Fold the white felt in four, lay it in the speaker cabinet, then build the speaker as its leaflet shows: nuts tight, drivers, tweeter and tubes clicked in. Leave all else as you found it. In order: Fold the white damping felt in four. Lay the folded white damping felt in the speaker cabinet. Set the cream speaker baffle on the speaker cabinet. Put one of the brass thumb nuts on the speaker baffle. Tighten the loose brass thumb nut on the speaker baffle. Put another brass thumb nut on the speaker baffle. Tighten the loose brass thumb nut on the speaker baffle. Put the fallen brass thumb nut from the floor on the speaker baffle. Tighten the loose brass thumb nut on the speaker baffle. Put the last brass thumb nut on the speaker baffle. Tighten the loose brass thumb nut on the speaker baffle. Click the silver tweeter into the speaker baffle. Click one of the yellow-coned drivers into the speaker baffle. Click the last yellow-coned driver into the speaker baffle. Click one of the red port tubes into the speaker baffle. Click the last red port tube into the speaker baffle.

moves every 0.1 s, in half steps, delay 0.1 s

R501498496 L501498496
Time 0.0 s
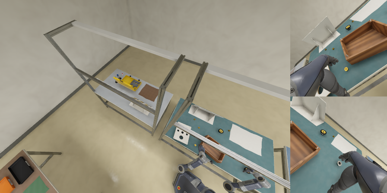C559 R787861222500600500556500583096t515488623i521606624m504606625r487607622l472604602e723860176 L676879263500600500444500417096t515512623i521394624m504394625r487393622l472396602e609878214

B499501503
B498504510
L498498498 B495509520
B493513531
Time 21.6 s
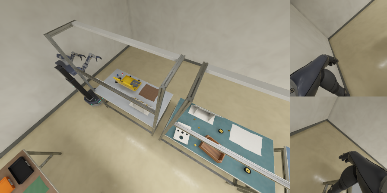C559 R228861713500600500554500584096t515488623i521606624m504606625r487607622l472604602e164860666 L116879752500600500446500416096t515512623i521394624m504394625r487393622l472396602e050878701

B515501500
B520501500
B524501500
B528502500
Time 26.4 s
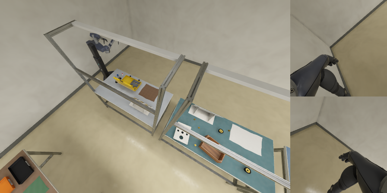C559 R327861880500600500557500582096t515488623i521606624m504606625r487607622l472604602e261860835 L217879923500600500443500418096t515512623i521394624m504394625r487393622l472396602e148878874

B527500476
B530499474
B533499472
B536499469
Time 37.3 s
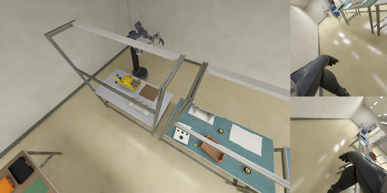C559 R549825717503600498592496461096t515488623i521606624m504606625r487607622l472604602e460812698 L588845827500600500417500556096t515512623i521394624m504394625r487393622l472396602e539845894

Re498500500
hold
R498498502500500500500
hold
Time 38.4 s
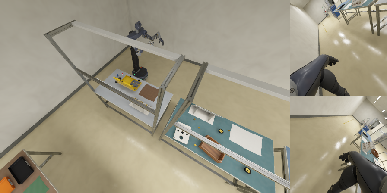C559 R547828716500600500592500460096t515488623i521606624m504606625r487607622l472604602e458812697 L588845827500600500417500556096t515512623i521394624m504394625r487393622l472396602e539845894

B501500500
B504500500
B507500500
B511501500
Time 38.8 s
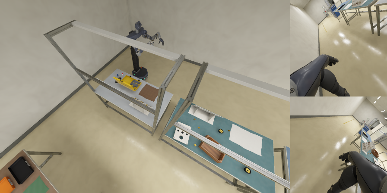C559 R547827716500600500592500460096t515488623i521606624m504606625r487607622l472604602e459812697 L588845826500600500417500556096t515512623i521394624m504394625r487393622l472396602e539845893

B515501501
B519501501
B522502501
B526502500
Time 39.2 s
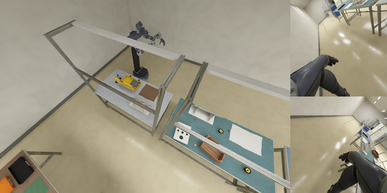C559 R554828712500600500592500460096t515488623i521606624m504606625r487607622l472604602e464812694 L595845823500600500417500556096t515512623i521394624m504394625r487393622l472396602e545845890

R498498502 B529502500
B532502501
B535502501
B538502501
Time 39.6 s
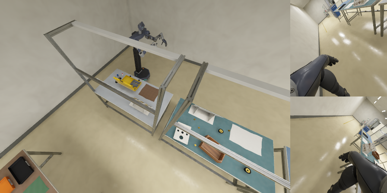C559 R566827706500600500592500460096t515488623i521606624m504606625r487607622l472604602e475812688 L606845817500600500417500556096t515512623i521394624m504394625r487393622l472396602e555845884

B541503501
B544503501
B546503501
B548503502
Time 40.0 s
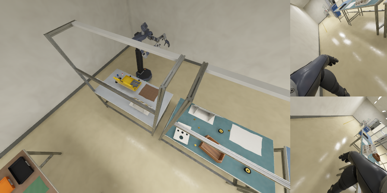C559 R582827697500600500592500461096t515488623i521606624m504606625r487607622l472604602e491812679 L622845808500600500417500555096t515512623i521394624m504394625r487393622l472396602e570845876

B550504502
B553504501
B554504501
B556503502
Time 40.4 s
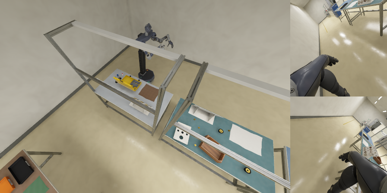C559 R602827686500600500592500461096t515488623i521606624m504606625r487607622l472604602e511812668 L641845797500600500417500555096t515512623i521394624m504394625r487393622l472396602e589845865

B557503502
B558504501
B559504501
B560504502
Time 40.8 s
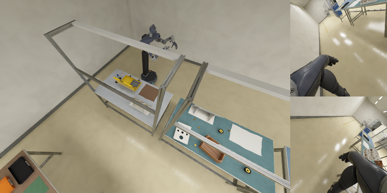C559 R624828674500600500592500461096t515488623i521606624m504606625r487607622l472604602e533812656 L663845785500600500416500555096t515512623i521394624m504394625r487393622l472396602e610845853

B560504502
B560504502
B560504502
B560504501
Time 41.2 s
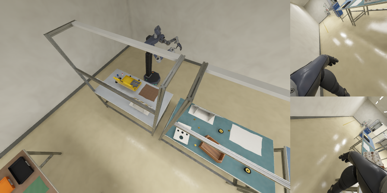C559 R648828662500600500592500462096t515488623i521606624m504606625r487607622l472604602e557811643 L686845774500600500416500554096t515512623i521394624m504394625r487393622l472396602e633845841

B559504501
B558504502
B557504502
B557504501
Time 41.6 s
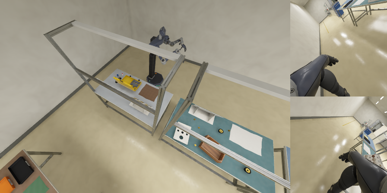C559 R671828650500600500593500462096t515488623i521606624m504606625r487607622l472604602e580811630 L709845762500600500416500554096t515512623i521394624m504394625r487393622l472396602e655845829

B555504501
B553503502
B551503502
B550503501
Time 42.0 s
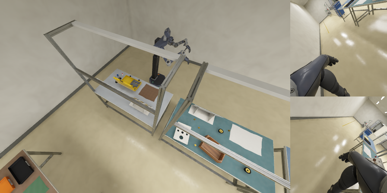C559 R693828639500600500593500463096t515488623i521606624m504606625r487607622l472604602e602811619 L730845751500600500415500553096t515512623i521394624m504394625r487393622l472396602e676845817

B547503501
B544503501
B542503501
B540503501
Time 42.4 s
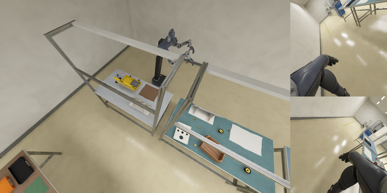C559 R711828629500600500593500463096t515488623i521606624m504606625r487607622l472604602e621811609 L748845741500600500415500553096t515512623i521394624m504394625r487393622l472396602e694845808

B536503501
B533502501
B530502501
B527502501
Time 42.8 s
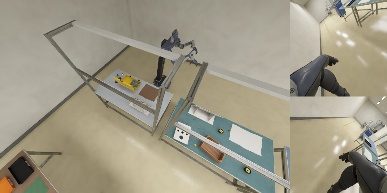C559 R725828622500600500593500463096t515488623i521606624m504606625r487607622l472604602e635811601 L762845735500600500415500553096t515512623i521394624m504394625r487393622l472396602e708845800

B523501501
B520501501
B516501500
B513501500
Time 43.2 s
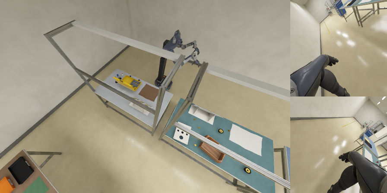C559 R734828618500600500593500464096t515488623i521606624m504606625r487607622l472604602e645811596 L770845730500600500415500553096t515512623i521394624m504394625r487393622l472396602e718845796

B509501500
B505500500
hold
B503500500
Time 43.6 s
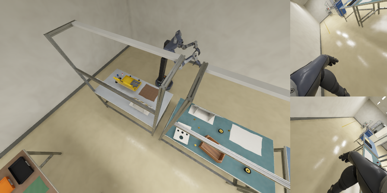C559 R737828616500600500593500464096t515488623i521606624m504606625r487607622l472604602e649811594 L773845729499600500415500553096t515512623i521394624m504394625r487393622l472396602e721845794

B506501500
B510501501
B513500501
B517500500
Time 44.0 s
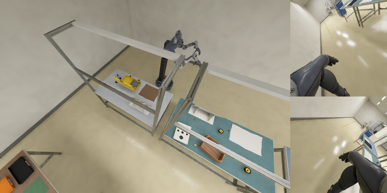C559 R739827615500600500593500464096t515488623i521606624m504606625r487607622l472604602e651812593 L775845728500600500415500552096t515512623i521394624m504394625r487393622l472396602e723845793

B521501500
B524502500
B527501501
B530501501
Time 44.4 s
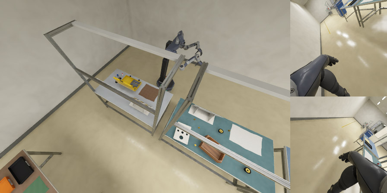C559 R748828610500600500593500464096t515488623i521606624m504606625r487607622l472604602e659812589 L784845723500600500415500553096t515512623i521394624m504394625r487393622l472396602e731845788

B534502501
B537502501
B540502501
B542502501
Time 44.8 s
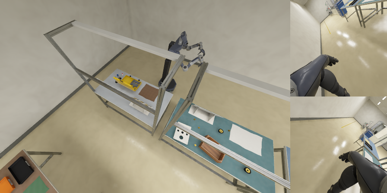C559 R762827604500600500593500464096t515488623i521606624m504606625r487607622l472604602e672812582 L797845716500600500415500552096t515512623i521394624m504394625r487393622l472396602e744845782

B545502501
B547502501
B549502501
B551502501
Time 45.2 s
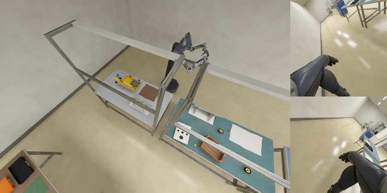C559 R779827594500600500593500464096t515488623i521606624m504606625r487607622l472604602e689812573 L815845707500600500415500552096t515512623i521394624m504394625r487393622l472396602e760845772

B554502501
B555503501
B556503501
B557503501
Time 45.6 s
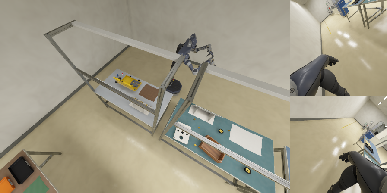C559 R801828583500600500594500465096t515488623i521606624m504606625r487607622l472604602e710811562 L836845696500600500414500552096t515512623i521394624m504394625r487393622l472396602e781845762

B559503501
B559503501
B560502501
B560502502
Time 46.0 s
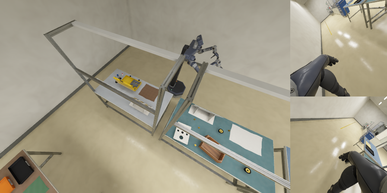C559 R824828571500600500594500465096t515488623i521606624m504606625r487607622l472604602e733811550 L858845684500600500414500551096t515512623i521394624m504394625r487393622l472396602e803845750

B560503502
B560503501
B560503501
B559503501
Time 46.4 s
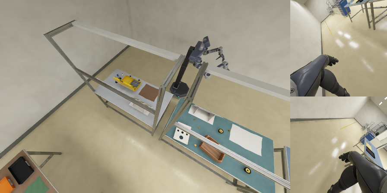C559 R847827559500600500594500465096t515488623i521606624m504606625r487607622l472604602e757811537 L881845672500600500414500551096t515512623i521394624m504394625r487393622l472396602e826845738

B558503501
B557502501
B555502502
B554503502
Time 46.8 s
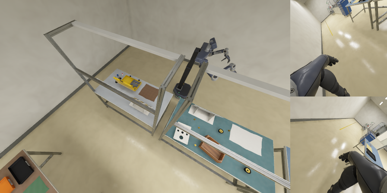C559 R870828548500600500594500466096t515488623i521606624m504606625r487607622l472604602e780811525 L904845661500600500414500551096t515512623i521394624m504394625r487393622l472396602e848845726

B552503501
B550502501
B548502501
B546502501
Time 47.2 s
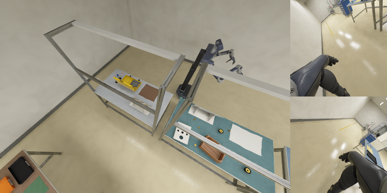C559 R891828538500600500594500466096t515488623i521606624m504606625r487607622l472604602e801811514 L924845651500600500414500550096t515512623i521394624m504394625r487393622l472396602e868845716

B544502501
B541502501
B538502501
B535502500
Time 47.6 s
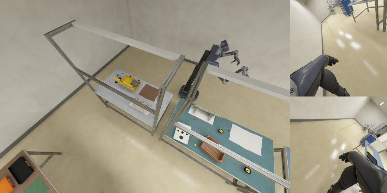C559 R908828529500600500594500466096t515488623i521606624m504606625r487607622l472604602e818811505 L941845643500600500413500550096t515512623i521394624m504394625r487393622l472396602e885845707

B532501500
B529501501
B526501501
B522501500
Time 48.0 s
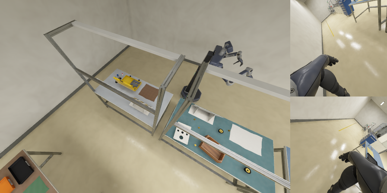C559 R920828523500600500594500467096t515488623i521606624m504606625r487607622l472604602e831811499 L952845637500600500413500550096t515512623i521394624m504394625r487393622l472396602e897845700

B519501500
B515501501
B511500501
B508500500
